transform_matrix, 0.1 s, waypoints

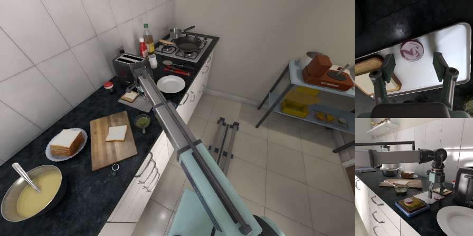R 568 701 21, 1 4 -100, -32 -95 -4, 67. Base. Camera 24 201 669, 57 25 -78, 41 -91 0
matrix: 0.948 -0.319 0.012 0.568 -0.319 -0.947 0.043 0.701 -0.003 -0.044 -0.999 0.021; gripper: 0.067
base: 0.000 0.000 0.000

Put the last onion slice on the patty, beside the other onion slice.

matrix: 0.967 -0.255 0.004 0.569 -0.255 -0.966 0.032 0.694 -0.004 -0.032 -0.999 0.019; gripper: 0.073
